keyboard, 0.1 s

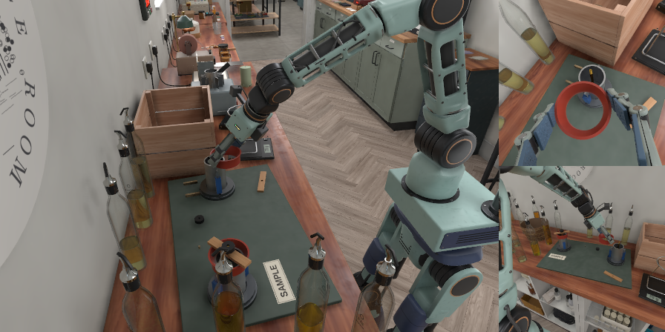R -83 500 816, -46 82 34, 59 0 81, 85. Base. Camera 691, -2 56 83, 100 3 0

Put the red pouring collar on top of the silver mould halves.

> a10 r3 w15 e2 x10
